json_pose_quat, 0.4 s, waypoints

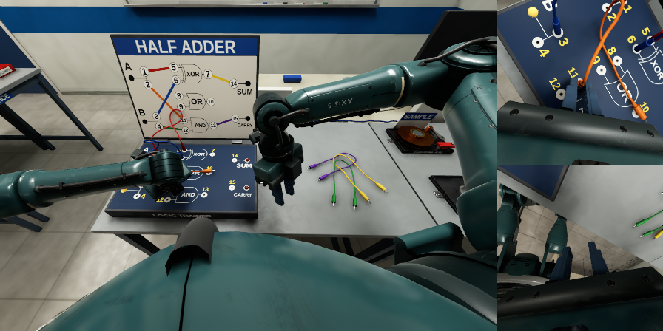R 302 -156 155, -28 -17 -94, 53 -85 -1, 30. L 458 148 69, 44 27 -86, 55 -83 1, 11. Base. Head -13 50. Camera 102 -18 534, 63 -15 -76, -23 -97 0
{"right": {"position": [0.302, -0.156, 0.155], "rotation": [0.043, 0.948, 0.272, -0.161], "gripper": 0.030}, "left": {"position": [0.458, 0.148, 0.069], "rotation": [0.070, -0.922, -0.279, -0.258], "gripper": 0.011}, "base": [0.000, 0.000, 0.000], "head": [-0.234, 0.872]}

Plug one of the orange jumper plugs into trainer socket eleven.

{"right": {"position": [0.303, -0.155, 0.155], "rotation": [0.043, 0.947, 0.272, -0.162]}, "left": {"position": [0.458, 0.150, 0.061], "rotation": [0.070, -0.924, -0.280, -0.251], "gripper": 0.000}}
